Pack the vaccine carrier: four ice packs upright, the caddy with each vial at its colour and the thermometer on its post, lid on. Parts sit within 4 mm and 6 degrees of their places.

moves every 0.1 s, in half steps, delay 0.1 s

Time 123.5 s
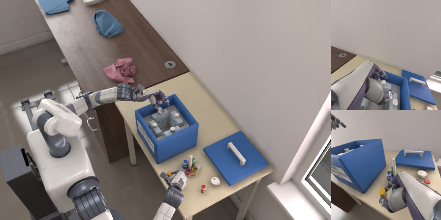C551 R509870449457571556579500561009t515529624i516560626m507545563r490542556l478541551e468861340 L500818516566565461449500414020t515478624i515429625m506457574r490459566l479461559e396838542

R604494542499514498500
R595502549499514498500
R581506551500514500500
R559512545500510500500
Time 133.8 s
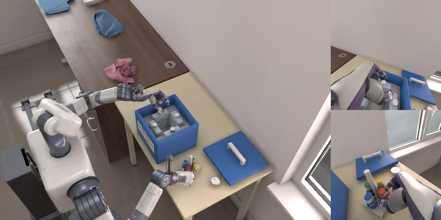C551 R529880460517572568596502473014t515525624i516563625m507545562r490543556l478541551e454874368 L500818516566565461449500414020t515478624i515429625m506457574r490459566l479461559e396838542

Rt500499500m500500505r500499503l500499503
Rm500500506r500498506l501499505
Rt500502500m500500506r500498505
Rm500500505r500499505l501499504
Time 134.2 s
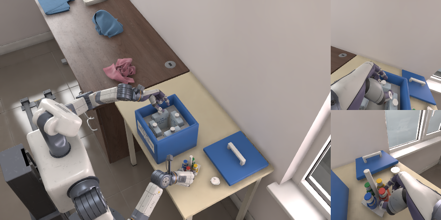C551 R529880460517572568596502473019t515523624i515570626m507544568r490541561l478540555e454874368 L500818516566565461449500414020t515478624i515429625m506457574r490459566l479461559e396838542

R499486496m500500502r500500502l500500502
R497466490500498500500m500500502r500500502
R499442486502490499500e531490482
R503422488504478499500e553480470
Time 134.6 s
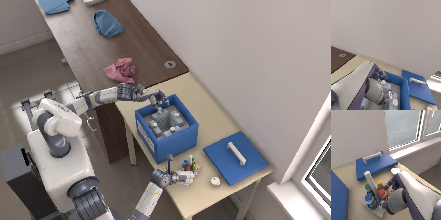C551 R529875458517571568597502474018t515524624i516570626m507544573r490540566l478539559e456873366 L500818516566565461449500414020t515478624i515429625m506457574r490459566l479461559e396838542

R506412491504470499500m500500501e569472465
R506408495504464499500
R508412497504462499500
R510414500504462499500
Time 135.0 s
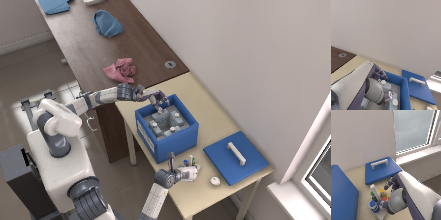C551 R529860457505569572600501492018t515524624i516570626m507543574r490540566l478539559e467869361 L500818516566565461449500414020t515478624i515429625m506457574r490459566l479461559e396838542

R511418502506464501500
R511416502506464501500
R510414503506464501500
R511414504506466501500
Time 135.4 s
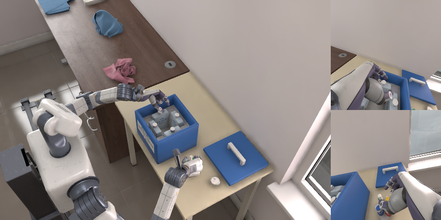C551 R531843457486567573598501518018t515524624i516570626m507543574r490540566l478539559e481860358 L500818516566565461449500414020t515478624i515429625m506457574r490459566l479461559e396838542

R510426507506470501500
R509444506504476502500
R505468504503484500500
hold
